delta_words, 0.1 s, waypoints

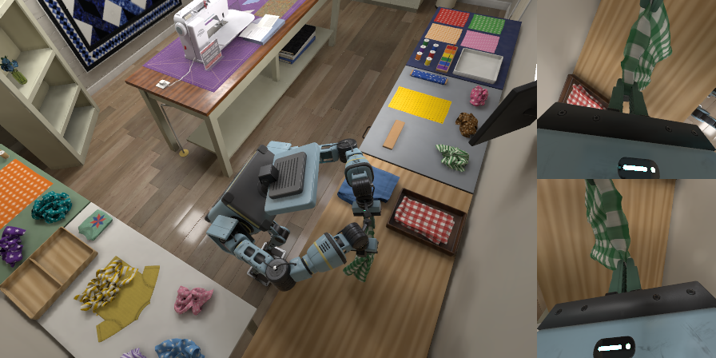R 318 1232 457, 40 91 3, 88 -38 -28, 4. L 353 1235 578, 27 87 -41, -90 37 20, 11. Base. Camera 1576, -6 82 56, 100 8 0

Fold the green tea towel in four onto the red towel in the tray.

R right 4 up 2 near 9 tipaway 3 cw 11 tipright 6 open 2 L right 32 up 2 near 17 tipaway 2 cw 10 tipright 6 close 5 B499500500
